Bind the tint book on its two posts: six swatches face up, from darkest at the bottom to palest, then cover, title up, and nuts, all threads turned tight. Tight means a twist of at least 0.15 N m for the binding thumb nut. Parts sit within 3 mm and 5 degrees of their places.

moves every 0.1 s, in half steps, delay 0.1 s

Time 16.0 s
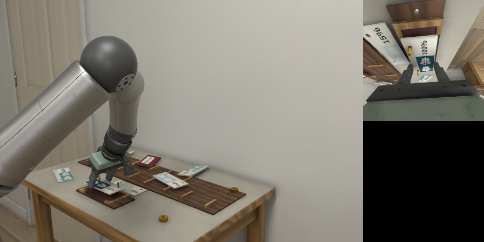C512 R435605505458583537433500425055e468507408

R500510500
R500510500
R500512500
R500512500
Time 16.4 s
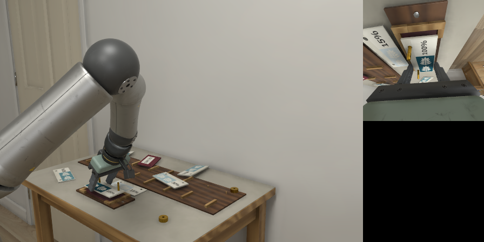C512 R435607505458583537433500425055e469508409

hold
R500502500
hold
hold
R500500500500500500512
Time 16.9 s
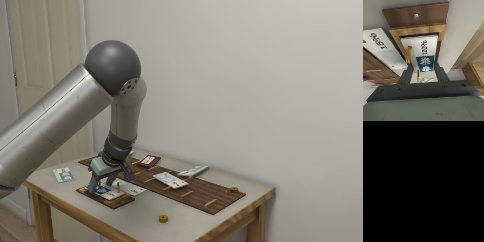C512 R435608505458583537433500425055e469509409

hold
hold
R501492502
R501482506
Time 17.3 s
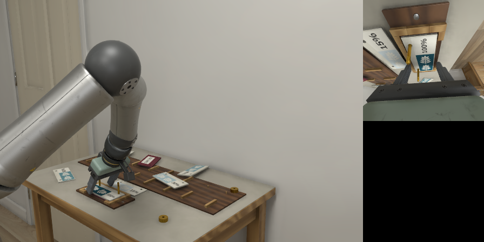C512 R435608506458583537433500425067e469508409

R501472526500508500500
R500466553499520498508
R500470581499530498500
R502476603496536497500
